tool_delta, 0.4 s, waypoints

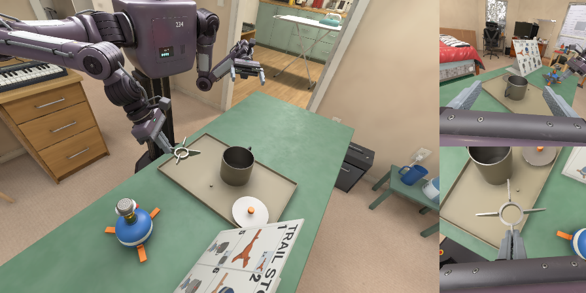R -126 437 452, 45 89 -4, -9 0 -100, 2. L 144 328 764, 2 14 -99, -100 -6 -3, 110. Base. Camera 575, 6 67 74, 100 -9 0

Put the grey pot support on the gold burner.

R464647437481499536498 L500500500500500500500 B500500500
